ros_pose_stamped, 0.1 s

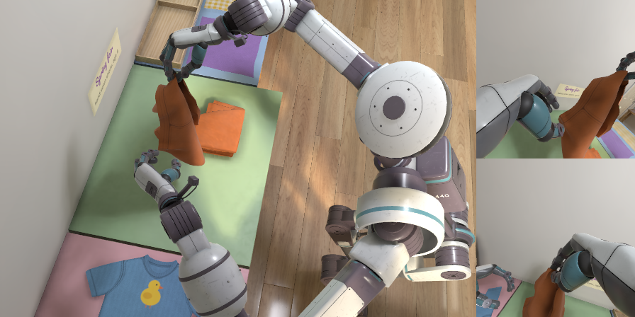R 757 -24 1271, 23 43 -87, 97 -1 25, 0, tips 22 54 150, 31 71 154, 6 68 152. L 755 148 1111, -4 -85 -53, -99 9 -8, 37, tips 21 -29 153, 30 -87 155, 6 -87 154. Base. Camera 481 874 2389, 5 -52 -85, -98 -19 6
right_pose: {position: {x: 0.7574, y: -0.0238, z: 1.2708}, orientation: {x: -0.668, y: -0.700, z: -0.244, w: 0.066}}
right_gripper: {position: 0.0000}
right_thumb: {thumb_x: 0.0220, thumb_y: 0.0541, thumb_z: 0.1498}
right_index: {index_x: 0.0313, index_y: 0.0705, index_z: 0.1541}
right_middle: {middle_x: 0.0063, middle_y: 0.0683, middle_z: 0.1522}
left_pose: {position: {x: 0.7555, y: 0.1477, z: 1.1107}, orientation: {x: 0.575, y: -0.658, z: 0.352, w: 0.335}}
left_gripper: {position: 0.0374}
left_thumb: {thumb_x: 0.0209, thumb_y: -0.0291, thumb_z: 0.1534}
left_index: {index_x: 0.0297, index_y: -0.0868, index_z: 0.1546}
left_middle: {middle_x: 0.0056, middle_y: -0.0869, middle_z: 0.1543}
base: {forward: 0.0000, left: 0.0000, turn_left: 0.000}

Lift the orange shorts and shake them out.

right_pose: {position: {x: 0.7574, y: -0.0239, z: 1.2710}, orientation: {x: -0.668, y: -0.700, z: -0.244, w: 0.066}}
right_thumb: {thumb_x: 0.0248, thumb_y: 0.0729, thumb_z: 0.1412}
right_index: {index_x: 0.0293, index_y: 0.0522, index_z: 0.1463}
right_middle: {middle_x: 0.0066, middle_y: 0.0640, middle_z: 0.1499}
left_pose: {position: {x: 0.7559, y: 0.1620, z: 1.1196}, orientation: {x: 0.575, y: -0.658, z: 0.352, w: 0.334}}
left_gripper: {position: 0.0433}
left_thumb: {thumb_x: 0.0209, thumb_y: -0.0251, thumb_z: 0.1534}
left_index: {index_x: 0.0297, index_y: -0.0908, index_z: 0.1546}
left_middle: {middle_x: 0.0056, middle_y: -0.0909, middle_z: 0.1543}
base: {forward: -0.0001, left: 0.0001, turn_left: 0.000}
